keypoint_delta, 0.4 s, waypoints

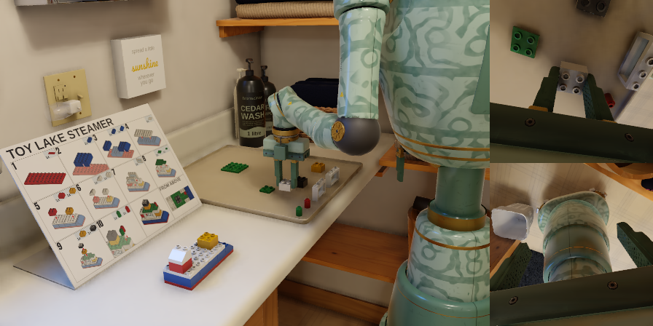R 476 508 1261, 0 100 0, 99 0 12, 110. L 89 474 1166, 0 100 1, 89 0 -45, 30. Base. Camera 522, -2 34 94, 100 5 0

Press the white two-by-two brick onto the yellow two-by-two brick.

R500500499 L423477380491500504509500496 B500500500
